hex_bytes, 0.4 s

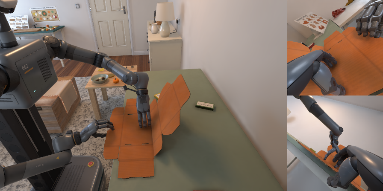R -224 618 664, 74 58 35, 53 -82 24, 47, tips 17 15 123, 26 78 124, 6 79 125, -15 79 121. L -45 608 722, 1 100 0, -10 0 99, 71, tips 17 -2 123, 27 -90 125, 6 -90 124, -17 -91 121. Base. Camera 1406, -3 53 85, 100 6 0

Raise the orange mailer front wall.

76EAEB77D80080080082F8008008008008008008008008008008008008047FF8098008008003D68008008008027F17FD8007F48038008008007FF800803
